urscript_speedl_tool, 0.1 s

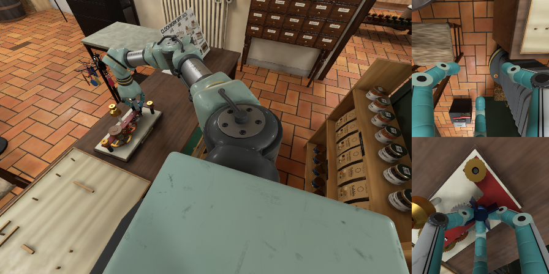R -329 557 597, -4 100 7, 100 4 -5, 13, tips 0 -18 146, 16 11 145, -5 4 145. L -475 392 -283, 0 100 0, -10 0 100, 75, tips 0 46 146, 39 -23 147, -40 -23 146. Base. Head -71 53. Camera 649, 0 80 60, 100 0 0

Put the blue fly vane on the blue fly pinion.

speedl(in_tool([0.000, 0.000, 0.000, 0.00, 0.00, 0.00]), a=5) # right
rq_move(255) # right
set_thumb([-0.005, -0.055, 0.030]) # right
set_index([0.060, 0.060, 0.050]) # right
set_middle([-0.031, 0.026, 0.027]) # right
speedl(in_tool([0.000, 0.000, 0.000, 0.00, 0.00, 0.00]), a=5) # left
rq_move(119) # left
set_thumb([0.000, 0.000, 0.000]) # left
set_index([0.000, 0.000, 0.000]) # left
set_middle([0.000, 0.000, 0.000]) # left
set_base([0.000, 0.000, 0.00])
set_head([0.00, 0.00])
